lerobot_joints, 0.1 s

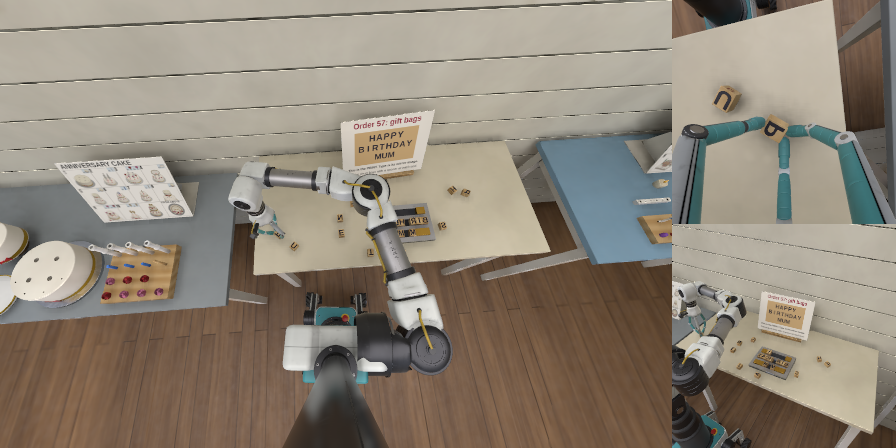R joints 102 -12 -95 71 -80 89 -152, 420 250 35, -4 -5 -100, 58 81 -7, 22, tips 0 -34 200, 8 5 200, -8 5 200. Torso joints 283. Base. Camera 115 0 922, 36 0 -93, 1 -100 0
{"j1.pos": 101.5, "j2.pos": -11.9, "j3.pos": -95.5, "j4.pos": 71.4, "j5.pos": -80.4, "j6.pos": 88.9, "j7.pos": -151.6, "grip.pos": 13, "thumb_x.pos": 0.0, "thumb_y.pos": -34.3, "thumb_z.pos": 200.2, "index_x.pos": 7.9, "index_y.pos": 4.8, "index_z.pos": 199.9, "middle_x.pos": -7.7, "middle_y.pos": 4.8, "middle_z.pos": 199.8, "t1.pos": 283.1, "forward.pos": 0.0, "left.pos": 0.0, "turn_left.pos": 0.0}

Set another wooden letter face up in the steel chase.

{"j1.pos": 103.8, "j2.pos": -8.7, "j3.pos": -94.2, "j4.pos": 74.4, "j5.pos": -78.7, "j6.pos": 90.5, "j7.pos": -142.6, "grip.pos": 4, "thumb_x.pos": 0.0, "thumb_y.pos": -27.8, "thumb_z.pos": 199.0, "index_x.pos": 6.0, "index_y.pos": 0.2, "index_z.pos": 198.4, "middle_x.pos": -5.7, "middle_y.pos": 0.1, "middle_z.pos": 198.3, "t1.pos": 283.2, "forward.pos": 0.0, "left.pos": 0.0, "turn_left.pos": 0.0}
